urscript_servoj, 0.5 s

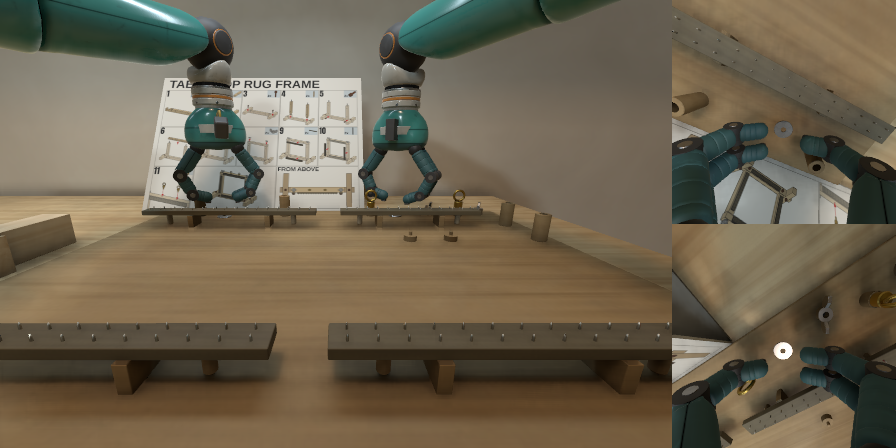R joints 120 31 -87 37 102 -87 151, 684 -103 34, 0 0 -100, -50 -87 1, 30, tips 0 -24 130, 12 23 131, -12 23 131. L joints 109 43 -64 50 83 -95 -36, 676 190 36, -1 0 -100, -40 91 1, 30, tips 0 24 129, 12 -23 131, -12 -23 131. Torso joints 362. Base. Head 0 15. Camera 186 0 132, 96 0 -27, 0 -100 0
servoj([2.0963, 0.5390, -1.5186, 0.6401, 1.7726, -1.5132, 2.6372]) # right
rq_move(194) # right
set_thumb([0.000, -0.024, 0.130]) # right
set_index([0.012, 0.023, 0.131]) # right
set_middle([-0.012, 0.023, 0.131]) # right
servoj([1.9047, 0.7517, -1.1144, 0.8722, 1.4464, -1.6573, -0.6272]) # left
rq_move(194) # left
set_thumb([0.000, 0.024, 0.129]) # left
set_index([0.012, -0.023, 0.131]) # left
set_middle([-0.012, -0.023, 0.131]) # left
set_torso([0.362])
set_base([0.000, 0.000, 0.0000])
set_head([-0.0004, 0.2685])

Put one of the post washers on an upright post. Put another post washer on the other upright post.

servoj([2.0687, 0.5134, -1.5154, 0.6043, 1.7594, -1.4904, 2.6201]) # right
set_thumb([0.000, -0.024, 0.129]) # right
servoj([1.8751, 0.7451, -1.1145, 0.8761, 1.4323, -1.6265, -0.6237]) # left
set_head([-0.0015, 0.2692])
